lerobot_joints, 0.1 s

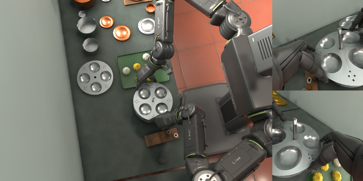R joints 96 58 -111 134 46 -50 88, 432 -106 99, -7 31 -95, 98 19 -1, 55, tips 8 -5 104, 10 88 104, 6 37 57, -8 34 51, -18 34 47. L joints 106 30 -121 138 41 -75 139, 405 38 99, 5 -29 -95, -98 -20 1, 58, tips 9 9 103, 10 -86 104, 5 -37 58, -9 -34 51, -18 -34 46. Torso joints 671. Base. Camera 553 270 1402, -5 -27 -96, -98 20 0
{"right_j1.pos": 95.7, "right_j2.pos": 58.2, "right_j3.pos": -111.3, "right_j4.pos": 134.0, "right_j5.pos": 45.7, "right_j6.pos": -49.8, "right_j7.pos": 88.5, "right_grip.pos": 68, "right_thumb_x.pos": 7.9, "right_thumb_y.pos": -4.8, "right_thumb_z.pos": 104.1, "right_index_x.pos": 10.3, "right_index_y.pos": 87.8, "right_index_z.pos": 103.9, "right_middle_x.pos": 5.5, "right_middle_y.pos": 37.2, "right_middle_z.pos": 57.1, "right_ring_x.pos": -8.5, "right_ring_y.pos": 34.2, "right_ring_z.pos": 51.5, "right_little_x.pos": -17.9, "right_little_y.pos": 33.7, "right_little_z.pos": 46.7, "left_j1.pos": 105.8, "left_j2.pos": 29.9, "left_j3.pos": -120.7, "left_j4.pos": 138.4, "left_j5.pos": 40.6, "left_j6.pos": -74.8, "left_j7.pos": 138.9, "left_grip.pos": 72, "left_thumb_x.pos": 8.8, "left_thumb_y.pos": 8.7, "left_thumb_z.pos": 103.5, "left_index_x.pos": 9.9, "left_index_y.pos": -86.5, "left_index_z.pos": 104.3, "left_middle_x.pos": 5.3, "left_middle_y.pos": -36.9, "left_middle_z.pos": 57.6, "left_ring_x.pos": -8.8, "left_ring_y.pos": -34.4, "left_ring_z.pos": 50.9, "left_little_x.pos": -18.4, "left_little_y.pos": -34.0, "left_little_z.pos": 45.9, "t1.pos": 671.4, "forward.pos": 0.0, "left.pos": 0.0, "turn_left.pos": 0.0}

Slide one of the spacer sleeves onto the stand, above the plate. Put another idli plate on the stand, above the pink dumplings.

{"right_j1.pos": 92.9, "right_j2.pos": 57.9, "right_j3.pos": -112.9, "right_j4.pos": 131.7, "right_j5.pos": 42.3, "right_j6.pos": -45.8, "right_j7.pos": 86.2, "right_grip.pos": 50, "right_thumb_x.pos": 12.9, "right_thumb_y.pos": 0.3, "right_thumb_z.pos": 105.4, "right_index_x.pos": 12.6, "right_index_y.pos": 84.7, "right_index_z.pos": 105.6, "right_middle_x.pos": 5.5, "right_middle_y.pos": 37.2, "right_middle_z.pos": 57.1, "right_ring_x.pos": -8.9, "right_ring_y.pos": 34.3, "right_ring_z.pos": 51.8, "right_little_x.pos": -17.6, "right_little_y.pos": 33.8, "right_little_z.pos": 46.7, "left_j1.pos": 104.3, "left_j2.pos": 26.7, "left_j3.pos": -124.4, "left_j4.pos": 137.8, "left_j5.pos": 36.9, "left_j6.pos": -76.5, "left_j7.pos": 145.2, "left_grip.pos": 53, "left_thumb_x.pos": 12.9, "left_thumb_y.pos": 4.2, "left_thumb_z.pos": 104.7, "left_index_x.pos": 12.9, "left_index_y.pos": -81.4, "left_index_z.pos": 106.2, "left_middle_x.pos": 5.3, "left_middle_y.pos": -36.8, "left_middle_z.pos": 58.4, "left_ring_x.pos": -8.4, "left_ring_y.pos": -34.1, "left_ring_z.pos": 51.2, "left_little_x.pos": -18.0, "left_little_y.pos": -33.4, "left_little_z.pos": 46.2, "t1.pos": 672.0, "forward.pos": 0.0, "left.pos": -0.1, "turn_left.pos": 0.0}
